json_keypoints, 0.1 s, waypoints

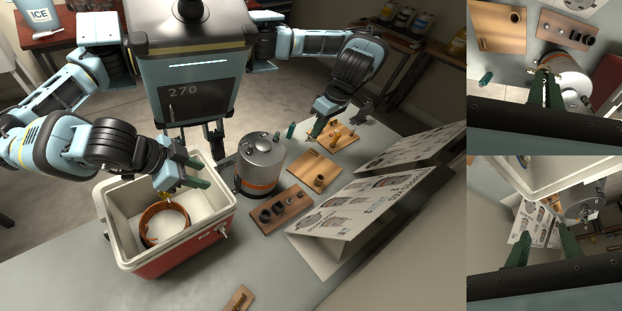R 470 -74 1102, -1 70 -71, -100 0 0, 45. L 384 307 1068, 0 -10 -100, 31 -94 10, 6. Base. Camera 780 -126 1542, -60 25 -76, 32 95 6
{"right": {"points": [470.9, -158.6, 1187.3, 503.0, -74.0, 1102.0, 437.6, -74.1, 1102.3]}, "left": {"points": [383.6, 318.9, 1187.8, 388.2, 294.7, 1069.6, 380.1, 319.2, 1067.2]}, "base": [0.0, 0.0, 0.000]}

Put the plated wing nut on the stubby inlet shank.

{"right": {"points": [471.8, -159.0, 1187.2, 503.9, -74.4, 1101.9, 438.4, -74.6, 1102.2]}, "left": {"points": [398.6, 265.1, 1203.4, 402.2, 242.6, 1085.1, 396.0, 261.6, 1083.0]}, "base": [0.2, -0.4, 0.000]}
